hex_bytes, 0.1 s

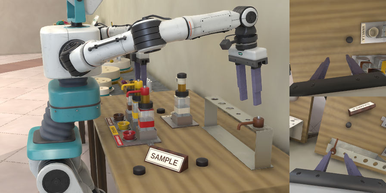R 324 327 1187, 13 99 6, -41 -1 91, 54. L -30 421 1822, 1 100 0, 35 0 -94, 69. Base. Camera 1364, -1 25 97, 100 3 0

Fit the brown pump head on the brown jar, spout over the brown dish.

7D67B184B8287F48A6932800800800800800800769800800800
